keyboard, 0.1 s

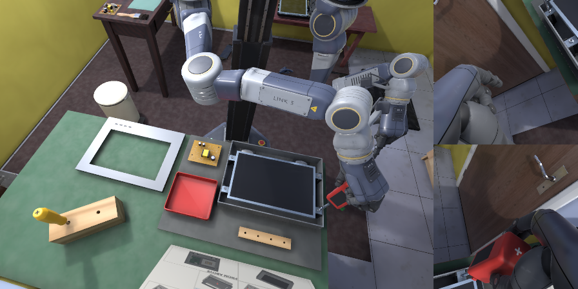R 323 500 170, 3 100 1, 59 -1 -80, 36, tips 14 20 124, 23 71 125, 6 71 125, -10 43 56, -22 42 51. L 508 601 381, 0 100 0, 7 0 100, 72, tips 15 12 123, 15 -106 123, 6 -44 74, -10 -40 66, -21 -39 60. Base. Camera 1576, 1 86 52, 100 -1 0

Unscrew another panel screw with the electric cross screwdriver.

R> x15 L> x1
